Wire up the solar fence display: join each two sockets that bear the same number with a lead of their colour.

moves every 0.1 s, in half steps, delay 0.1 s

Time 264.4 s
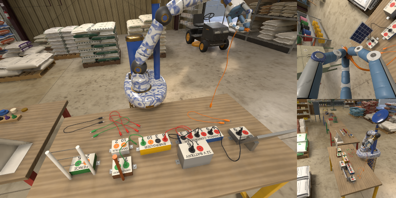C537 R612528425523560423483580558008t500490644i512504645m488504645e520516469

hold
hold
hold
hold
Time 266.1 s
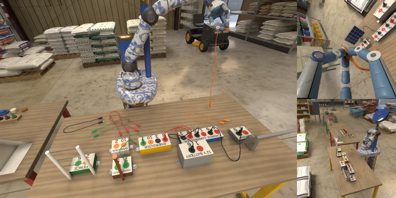C537 R591528436523560423483580558008t500489644i512504645m488504645e502516479

B471461500
B472463499
B475467499
Rm512498494 B479472500
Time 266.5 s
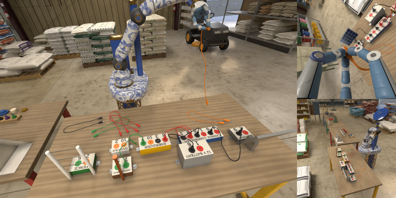C537 R572528446523560423483580558008t500489644i512504645m488504645e483516488

Rt500503498i490497495m510497495 B484479500
B489485500
R502500500
hold
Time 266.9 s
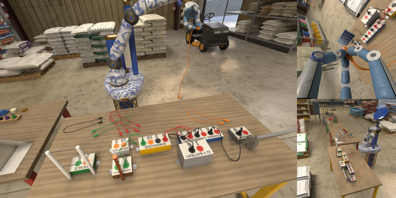C537 R563528451523560423483580558008t500491643i512504645m488504645e472515494

Rt500501500
hold
hold
Ri489498495
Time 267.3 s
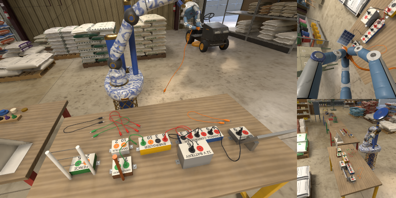C537 R563528450523560423483580558008t500491644i512504645m488504645e472516494

R500500498
R493500493500502500500
R484500487m511498495
R472502476500504500500
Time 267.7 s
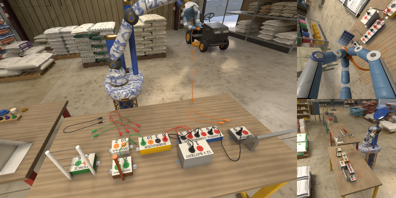C537 R563528449522560423484580558008t500491644i512504645m488504645e472515494

R460502470500506500500i489499495
R453502463502508500500
R451504460502510500500
R450504456500510502500
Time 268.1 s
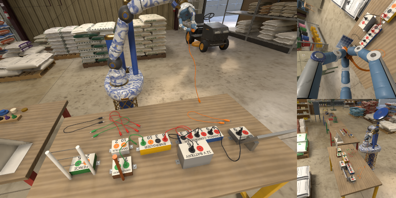C537 R554529442519560423487580559008t500491644i512504645m488504645e465512493

R450504458500510502500
R450504458500510500500
R448504458500508500500
R448504458500508500500m511499495
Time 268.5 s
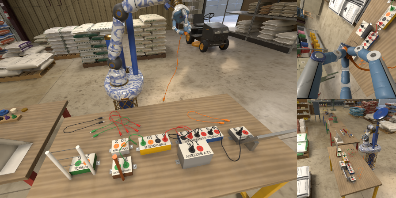C537 R543530433513560421491580560008t500491644i512504645m488504645e457509491

R448504456500510500500
R450504458500510500500i488499495
R450506458500510500500
R448512458500510500500t500499500
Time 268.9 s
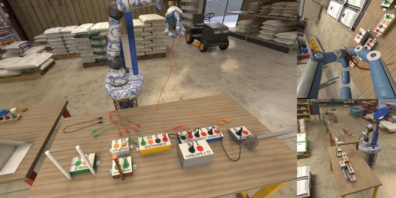C537 R532531423508560421495580560008t500491644i512504645m488504645e450507491

R446520458500512502500m512498495
R443534461500514502500
R441548463500514500500t500502499i490497495m510497495
R439558464500516500500
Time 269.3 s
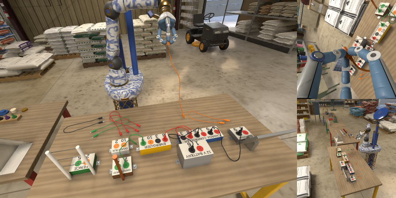C537 R520537414500560420500580560008t500490644i512505645m488504645e444506491

R437564466502516500500
R437568464502516500500
R437568464502516500500
R437572462507516495500
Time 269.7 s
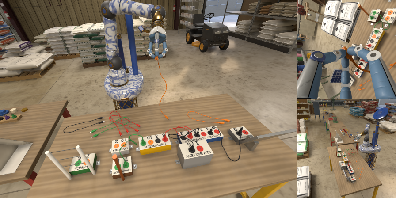C537 R506551407491561421507579560008t500491643i512504645m488504645e439505492

R438578460514516485500m510498496
R436584456524516474500
R437590452537516465500
R439596450544516460500
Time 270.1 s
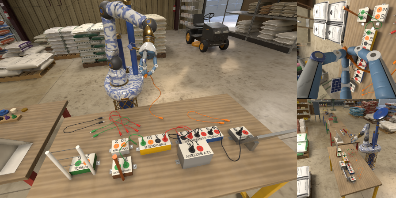C537 R493569398491572431525568568008t500491643i512504645m488504645e437505491

R441600449548516457500m510498495
R440598447550518457500
R440596445551520457500i489498495
R442598445552520459500
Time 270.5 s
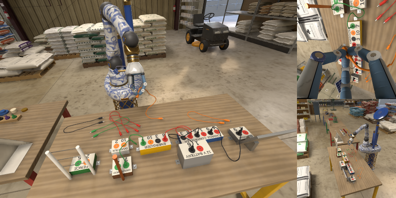C537 R480591387509591460551530581007t500491643i513504645m488504645e440506483

R442600443554520462500
R440600443557522466500
R440602445557522468500e492590345
R440602447556520470500e476612346
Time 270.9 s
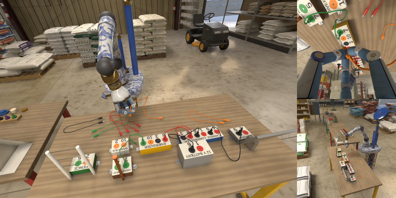C537 R468613376530595496566482573007t500491643i512504645m488504645e444516456

R445600449553518475500e460630359
R452592457545516480500e454632386
R464584470536512486500i489499496e460620418
R481572483521508490500e475588449
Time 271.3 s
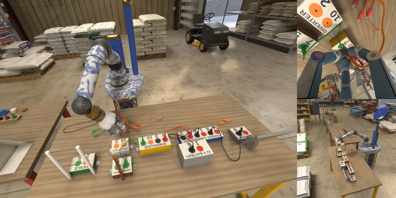C537 R457633366546585525568448551007t500491643i512504645m488504645e437542426

R491562493508504497500i489499495
R498550498502502500500
R500542500
R500532498
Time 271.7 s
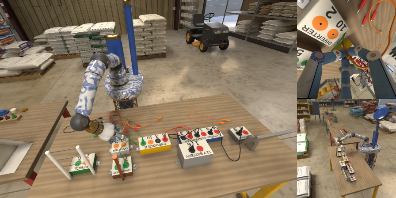C537 R456646365549582530568442545007t500491643i512504645m488504645e434557418

R500520500
hold
hold
hold
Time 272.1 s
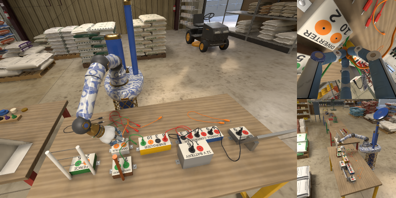C537 R455650365549582530568442545007t500491643i512504645m488504645e433560417

R496508501
R492518499i489500495
R492520499502500500500t500501500
R494518499
R496516499
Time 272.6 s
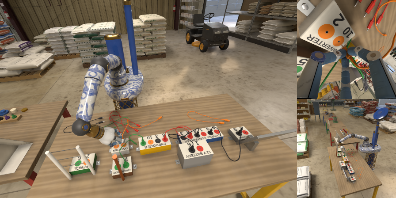C537 R454653365549582530568442545007t500491643i512504645m488504645e433562416

R498512498
R500510500
R500508502
R500506500i489499495m511499496
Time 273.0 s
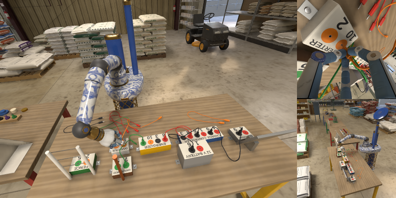C537 R454656365549581531568442545007t500491643i512505645m488504645e432564415

Ri489498495m511499495
hold
R500502502t500502499i490496495m511496495
hold
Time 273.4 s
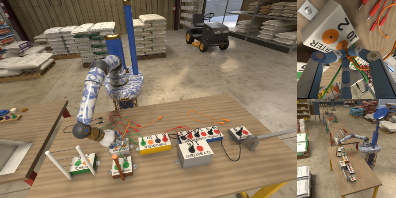C537 R454656364549581531568442545007t500492643i512505645m488505645e432565415

hold
R500504500
R500506500
hold
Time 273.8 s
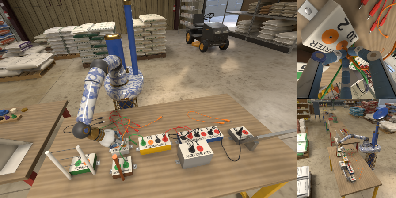C537 R454656364549581531568442545007t500492643i512505645m488504645e432565415

hold
R499506504500528500500
R499506506500556500500
R497502509500570500500e496430527
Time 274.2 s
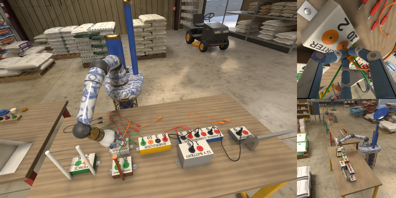C537 R454657365552581527571442539007t500492643i512505645m488504645e431563416

R499502508500566500500
R501502504500540500500t500501500
R500502502500514500500
hold
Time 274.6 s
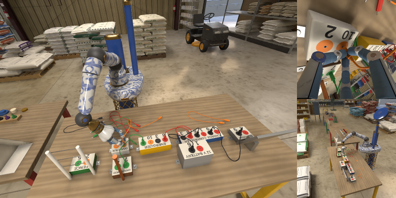C537 R453657365558581502581442506007t500492643i512504645m488504645e430550421

hold
hold
R500500500t500498500i493499497m507499497
Rt500492502i500503500m499503500
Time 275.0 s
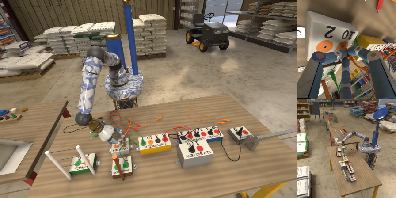C537 R453657365558581502581442505007t500492643i512504645m488504645e430550421

R502500500500498502500t500488503i505506501m495506501
R502496500496492511500t500490503i506506501m494506501
R504492499490484522500i505506501m495505501
R506490501485478531500i502502501
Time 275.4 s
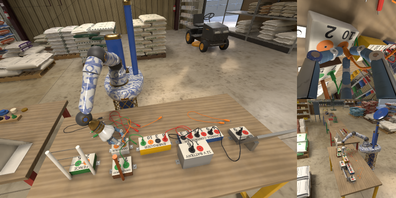C537 R453657365556583502583444508021t500481646i516509646m484509646e432549422

R506488501486474535500m499501500
R506488501486470537500
R504490501488470539500
R506490501490470538500
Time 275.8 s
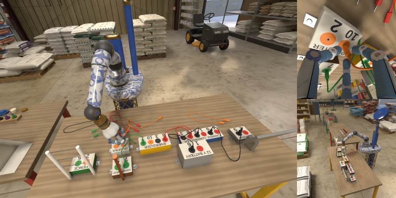C537 R454655366534594501590467529026t500479647i518511647m481511647e442543426

R506490501492470538500e571496522
R506490501496472535500
R504492501497476529500
R502496500499486516500
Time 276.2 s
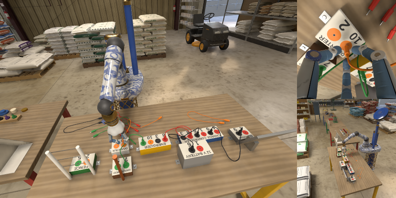C537 R454653366508600500586493550026t500479647i518511647m481511647e456542431

hold
R500500500500500502500
hold
Rt500503500i497498500m502499500
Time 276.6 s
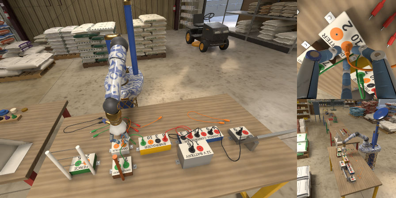C537 R454652366500600500583500555026t500479647i518511647m481511647e459543432

R502498500t500506500i495497500m504497500
R504496499
Rt500506500i495497500m504497500
Rt500505500i495497500m504498500
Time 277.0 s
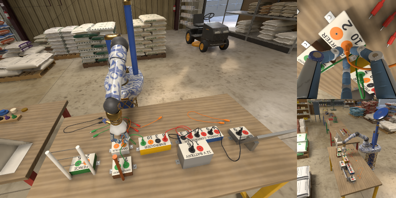C537 R455652366500600500583500555018t500484647i515509647m484509647e460542432

Rt500505500i495497500m504498500
R500502500t500506500i495497500m505498500
R500510502t500506500i495497500m505497500
R500516500t500505500i494497500m505497500
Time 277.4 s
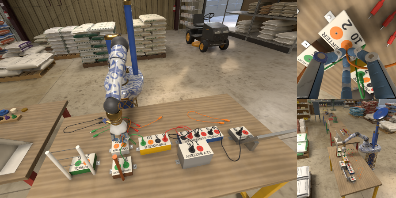C537 R455652366500600500583500555006t500491647i509506647m489507647e460543432

R500522500t500503498i494497497m505497497
R500528500t500508496i490494494m509494495
R502532500i490494494m510494495
R502532502m509495496
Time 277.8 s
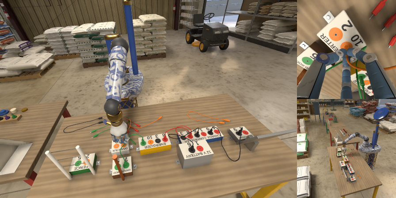C537 R455654366500600499583500555002t500493647i508504647m490505647e460544431

R502534500
R502530500
R502514502
R502498502
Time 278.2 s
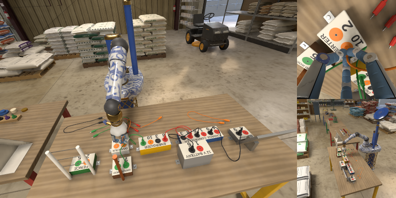C537 R455654366500600499583500555002t500493647i508504647m491505646e459544431

R502494500
hold
Rt500510495i488494493m511494494
Ri487493493m512494494
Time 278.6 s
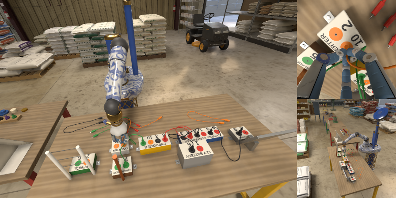C537 R455654366500600500583500555002t500493648i508504648m491505647e459543431

Rm512494493
Rt500505496i493497495m507497495
Rt500494499i503503498m498502498
Rt500486499i510507499m491506499
Rt500486500i511508500m490507500
Rm492505501
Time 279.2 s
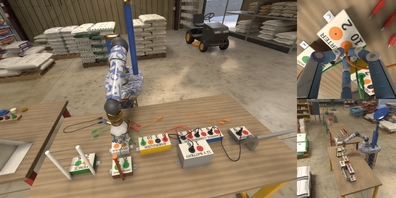C537 R455654366500600500583500555015t500484646i513507646m486508646e459543431

Rt500497500i504503500
Ri501500500
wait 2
R500498500
R500490500
R500480500
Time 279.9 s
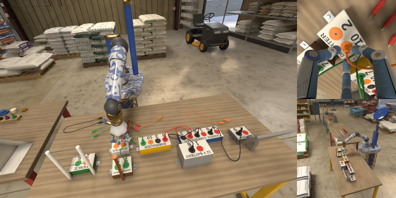C537 R455653366500600500583500555028t500478647i519511647m481511646e459543431

R498464502e504484513
R501452504500502500500
R504450513502510498500
R507456527505522495500
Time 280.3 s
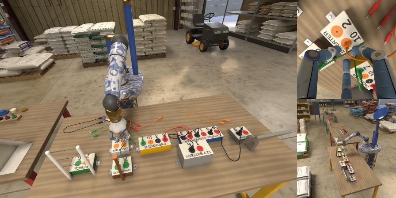C537 R455646366500600499584500555028t500478647i519511647m481511646e460540434

R512472549511538492500
R520488568515554491500
R524502581521566490500
R525508589525570490500e511480527
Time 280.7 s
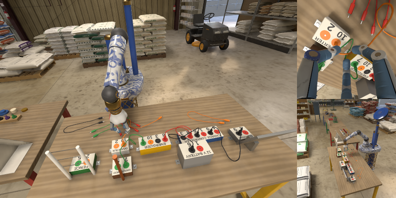C537 R458640376506600505595493530028t500478647i519511647m481511646e460533440

R528512591527574491500e512484524
R531512586529574493500e510488521
R533512574532572495500e510496510
R534512559534572496500e511504502
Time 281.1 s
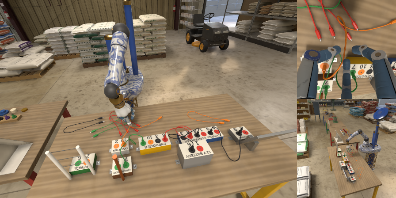C537 R464642395519597516596486475028t500478647i519511647m481511646e462529446

R537514551536570500500e513512496
R538514544539568502500e515516491
R540514542541568503500e516518489
R539514540541566505500e516520489
